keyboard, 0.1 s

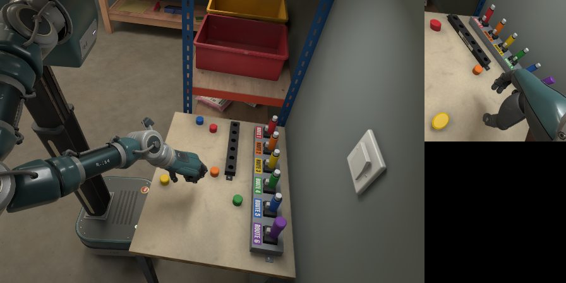R -32 681 449, 1 100 0, 96 -1 28, 52, tips 15 13 125, 23 80 125, 6 80 126, -10 40 66, -22 39 59. Base. Camera 786, 5 75 66, 100 -7 0

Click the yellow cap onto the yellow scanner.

> a17 f11 w10 q3
